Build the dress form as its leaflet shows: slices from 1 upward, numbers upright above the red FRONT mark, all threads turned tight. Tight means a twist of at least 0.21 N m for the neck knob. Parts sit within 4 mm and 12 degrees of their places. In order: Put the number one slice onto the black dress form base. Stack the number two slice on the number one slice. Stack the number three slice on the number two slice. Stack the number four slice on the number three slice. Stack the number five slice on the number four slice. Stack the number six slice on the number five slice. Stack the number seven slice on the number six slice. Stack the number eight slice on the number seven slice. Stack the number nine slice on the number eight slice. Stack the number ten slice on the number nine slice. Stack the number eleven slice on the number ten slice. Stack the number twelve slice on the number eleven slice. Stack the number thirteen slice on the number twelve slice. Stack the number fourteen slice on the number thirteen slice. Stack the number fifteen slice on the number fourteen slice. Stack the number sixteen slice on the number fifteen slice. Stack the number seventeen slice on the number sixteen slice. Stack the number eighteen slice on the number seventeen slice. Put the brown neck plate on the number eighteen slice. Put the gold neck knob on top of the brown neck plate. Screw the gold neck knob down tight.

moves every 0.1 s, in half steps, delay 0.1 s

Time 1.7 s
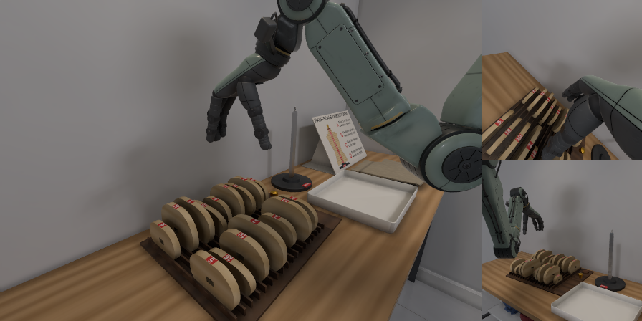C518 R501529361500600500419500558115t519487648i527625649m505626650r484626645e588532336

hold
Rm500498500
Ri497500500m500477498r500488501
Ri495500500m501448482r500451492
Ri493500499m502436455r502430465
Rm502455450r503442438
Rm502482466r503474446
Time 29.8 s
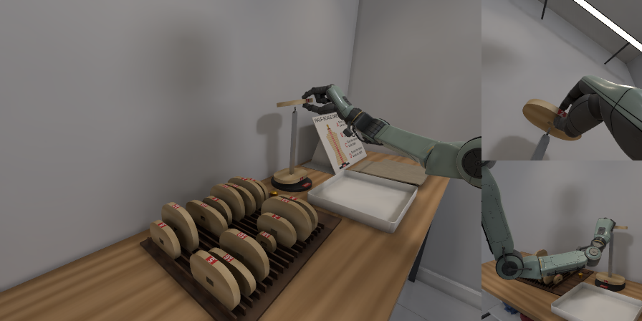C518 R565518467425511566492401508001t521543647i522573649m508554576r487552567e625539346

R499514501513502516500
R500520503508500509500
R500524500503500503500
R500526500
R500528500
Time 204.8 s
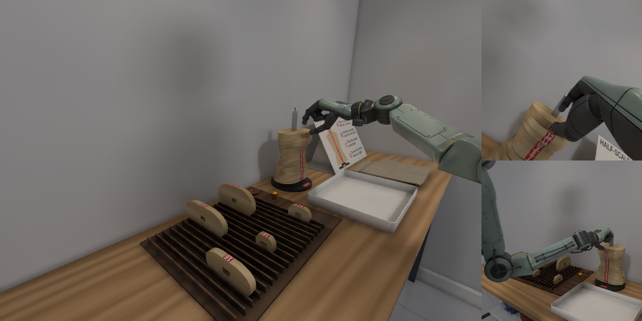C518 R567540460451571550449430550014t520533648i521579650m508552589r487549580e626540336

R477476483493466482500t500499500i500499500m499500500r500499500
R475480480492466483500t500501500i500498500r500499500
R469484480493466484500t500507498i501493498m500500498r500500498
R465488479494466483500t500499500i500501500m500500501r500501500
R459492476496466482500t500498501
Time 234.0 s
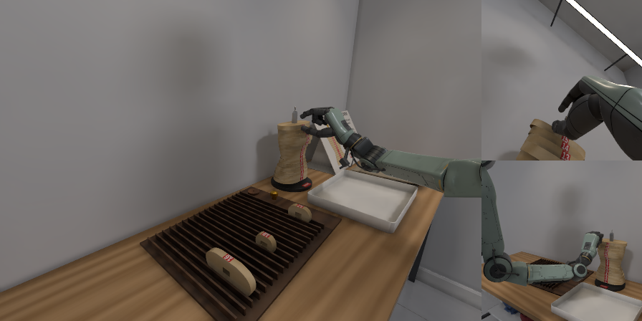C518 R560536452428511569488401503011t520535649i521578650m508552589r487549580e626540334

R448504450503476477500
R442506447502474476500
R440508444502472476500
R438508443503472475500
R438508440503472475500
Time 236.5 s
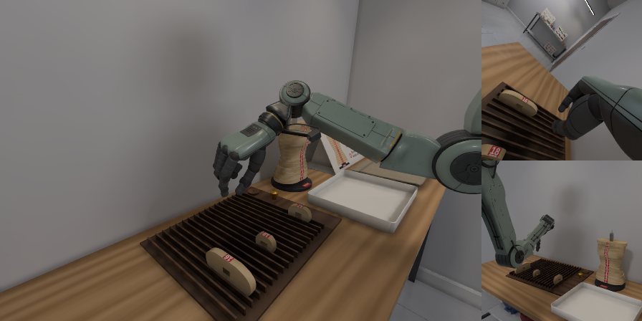C518 R497561363472596503424480438011t520535649i521578650m508552589r487549580e605537343

R486522446504490476500
R489524449504490476500
R492524452504490479500
R493526456503492480500
R495526460504492482500
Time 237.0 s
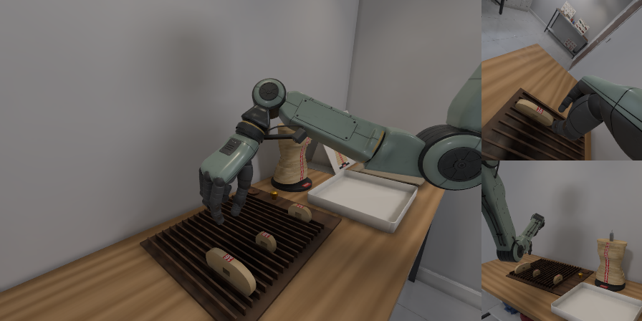C518 R495568349494600506428499430011t520535649i521578650m508552589r487549580e595534342

R497526466504494484500
R497528472503496486500
R497530475503496489500
R497530480503496492500
R500530486501496493500
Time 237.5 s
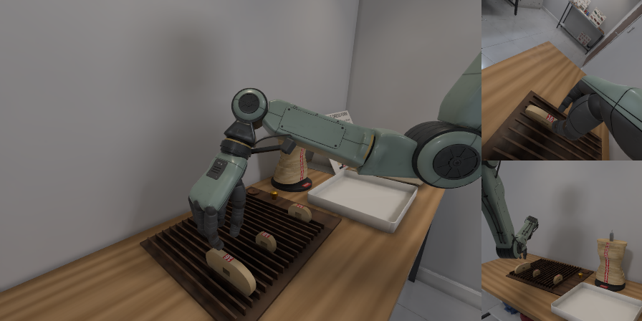C518 R495576341507599510433512427011t520535649i521578650m508552589r487549580e589532340

R501528493
R500526497
R500518500
R500508500
hold
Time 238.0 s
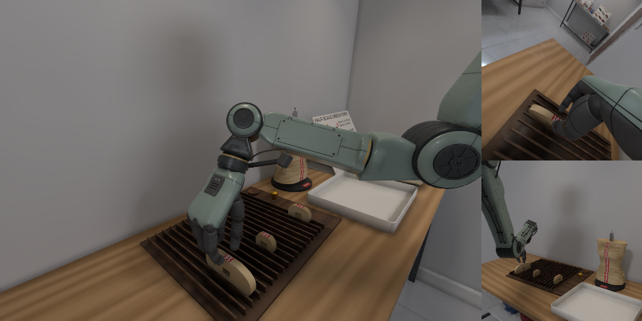C518 R495583340510599510434514426011t520535649i521578650m508552589r487549580e588532339

hold
R500500500
hold
R500502500
R500508500
R501516499
R503522500
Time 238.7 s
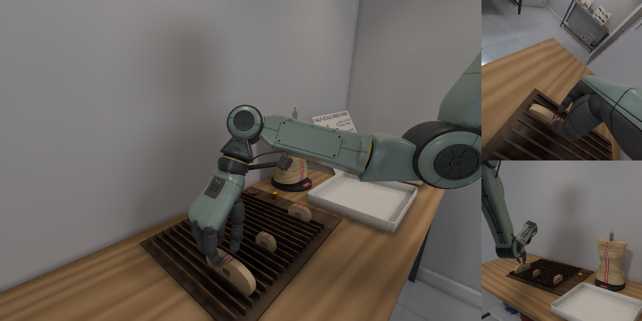C518 R495584340510599510434514426011t520535649i521578650m508552589r487549580e588532339

R500524500
R500520500
R500514500
hold
hold
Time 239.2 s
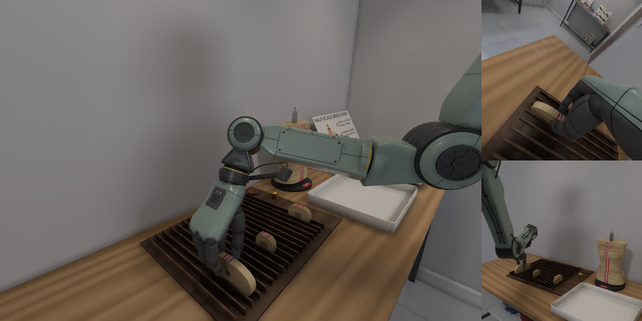C518 R495589340510599510434514426011t520535649i521578650m508552589r487549580e589533339

hold
R500500500t500504500i500496500
Rt499506500i500495500
Ri500495500
Rt500505500i501494500
Rt500501500i500497500
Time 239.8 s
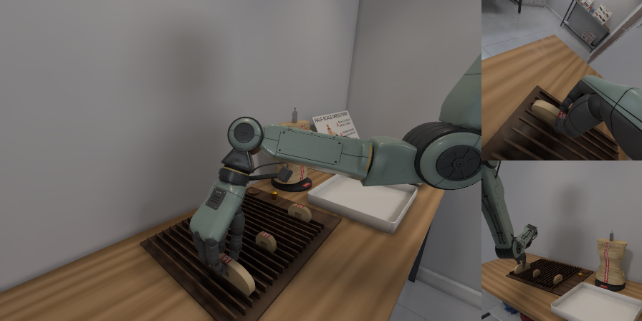C518 R495589340510599510434514426004t519540649i521573650m508552589r487549580e589533339

Rt501508498i501493498m500500499r500500499
Rt501516495i502486495m500500496r500500496
Rt502521492i503481492
R500496500m500500496r500500496
R500488500t502521493i504480493m500500496r500500497
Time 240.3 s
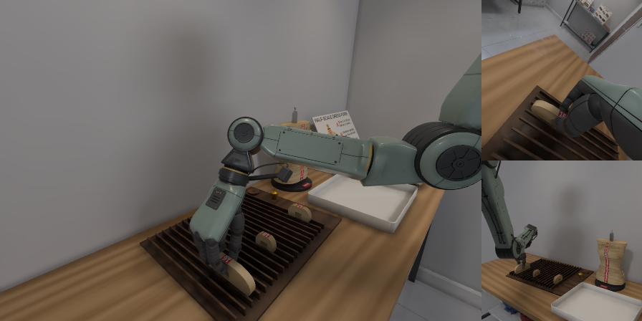C518 R495589340510599510434514426000t520542648i521571650m508552585r487549575e589533339

R500474500m500500496r500500497
R500460500m500500496r500501497
R501452504500500503500i502478492m500500496r500501497
R501450510499502507500
R503452517499504510500t504519494m500500497r500501497
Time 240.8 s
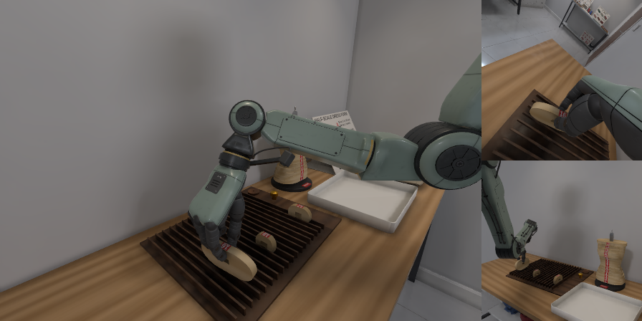C518 R495580340507599510433512426000t518543648i521572650m508552579r487550571e589533339

R501452524498506513500
R503452528497508517500m500501498r500501498
R505452534497510520500
R505454540497510523500
R507454544497512525500
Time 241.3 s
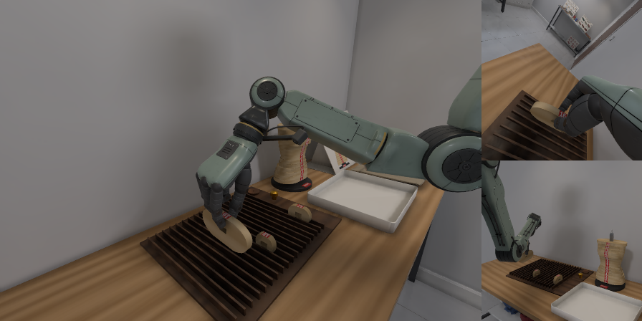C518 R495566348492599508427499431001t519542649i521571650m508553576r487551568e595534340

R510452547497512528500
R510452550498514530500
R511454554498514530500
R512454558497514531500
R514454559497516531500
